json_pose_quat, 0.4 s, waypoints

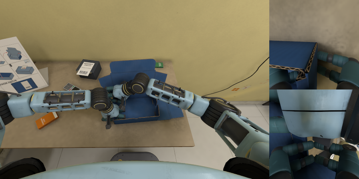R 422 131 80, 10 70 -71, -6 72 70, 0, tips 19 -7 106, 19 7 107, -19 7 108, -19 -7 107. L 342 102 0, 1 -15 -99, -8 98 -16, 5, tips 19 11 106, 19 -10 106, -19 -9 105, -19 12 108. Base. Head 0 56. Camera 124 1 600, 56 0 -83, 0 -100 0
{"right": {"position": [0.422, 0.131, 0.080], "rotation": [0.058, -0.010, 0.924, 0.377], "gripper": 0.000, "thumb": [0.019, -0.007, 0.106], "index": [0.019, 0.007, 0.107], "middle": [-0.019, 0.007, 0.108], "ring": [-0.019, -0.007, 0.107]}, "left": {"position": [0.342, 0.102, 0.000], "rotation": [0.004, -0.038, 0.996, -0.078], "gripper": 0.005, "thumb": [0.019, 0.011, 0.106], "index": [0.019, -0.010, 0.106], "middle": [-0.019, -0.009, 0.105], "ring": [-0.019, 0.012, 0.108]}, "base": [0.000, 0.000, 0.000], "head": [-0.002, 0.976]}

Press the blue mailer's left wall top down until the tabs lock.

{"right": {"position": [0.422, 0.128, 0.068], "rotation": [0.059, -0.008, 0.926, 0.373], "thumb": [0.019, 0.001, 0.099], "index": [0.019, -0.008, 0.092], "middle": [-0.019, -0.009, 0.092], "ring": [-0.019, 0.008, 0.092]}, "left": {"rotation": [0.003, -0.038, 0.996, -0.079], "gripper": 0.000, "thumb": [0.019, 0.009, 0.105], "index": [0.019, -0.003, 0.099], "middle": [-0.019, -0.002, 0.098], "ring": [-0.019, 0.007, 0.106]}}
